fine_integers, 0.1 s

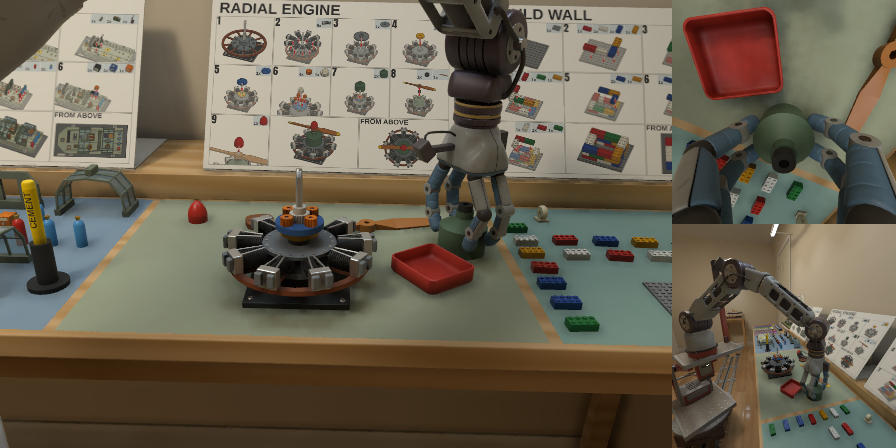R 966 161 32, 0 1 -100, 14 99 1, 52, tips 18 -34 146, 18 34 147, -18 33 146, -18 -34 146. Base. Camera 390 -319 355, 55 74 -40, 81 -59 2
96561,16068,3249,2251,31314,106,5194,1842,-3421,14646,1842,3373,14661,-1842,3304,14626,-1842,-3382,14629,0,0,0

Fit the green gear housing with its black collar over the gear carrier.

96561,16068,3549,2252,31314,107,3610,1835,-2350,14398,1842,1664,14276,-1842,1711,14249,-1842,-1724,14249,-13,12,-2
